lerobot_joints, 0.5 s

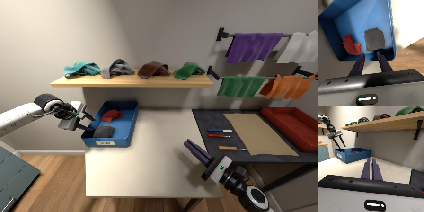R joints -24 26 -6 118 113 -22 92, 443 -137 132, 78 63 0, 63 -78 -7, 7. L joints 63 64 -67 92 -113 66 -68, 580 394 112, 43 -1 -90, -90 12 -43, 48. Torso joints 394. Base. Head 0 38. Camera 156 0 576, 79 0 -61, 0 -100 0
{"right_j1.pos": -24.4, "right_j2.pos": 26.3, "right_j3.pos": -5.6, "right_j4.pos": 117.9, "right_j5.pos": 113.3, "right_j6.pos": -22.4, "right_j7.pos": 92.0, "right_grip.pos": 6, "left_j1.pos": 62.9, "left_j2.pos": 63.8, "left_j3.pos": -66.9, "left_j4.pos": 92.0, "left_j5.pos": -112.8, "left_j6.pos": 65.7, "left_j7.pos": -68.4, "left_grip.pos": 37, "t1.pos": 394.0, "forward.pos": 0.0, "left.pos": 0.0, "turn_left.pos": 0.0, "pan.pos": -0.1, "tilt.pos": 37.8}

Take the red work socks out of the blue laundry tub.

{"right_j1.pos": -24.4, "right_j2.pos": 26.3, "right_j3.pos": -5.6, "right_j4.pos": 117.9, "right_j5.pos": 113.3, "right_j6.pos": -22.4, "right_j7.pos": 92.0, "right_grip.pos": 7, "left_j1.pos": 64.7, "left_j2.pos": 61.2, "left_j3.pos": -68.4, "left_j4.pos": 88.8, "left_j5.pos": -113.4, "left_j6.pos": 64.9, "left_j7.pos": -86.5, "left_grip.pos": 30, "t1.pos": 394.0, "forward.pos": 0.0, "left.pos": 0.0, "turn_left.pos": 0.0, "pan.pos": -0.1, "tilt.pos": 37.8}
